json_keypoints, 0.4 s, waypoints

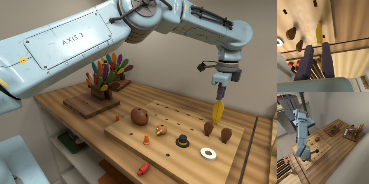R 714 -229 146, 1 -1 -100, 100 1 1, 19. Base. Camera 144 -337 363, 69 62 -38, 66 -75 -1
{"arm": {"points": [713.2, -227.8, 266.0, 694.7, -228.8, 145.9, 733.7, -228.5, 146.2]}, "base": [0.0, 0.0, 0.000]}

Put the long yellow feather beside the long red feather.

{"arm": {"points": [708.5, -227.4, 200.8, 689.8, -228.2, 80.6, 728.8, -228.2, 80.9]}, "base": [0.0, 0.1, 0.000]}
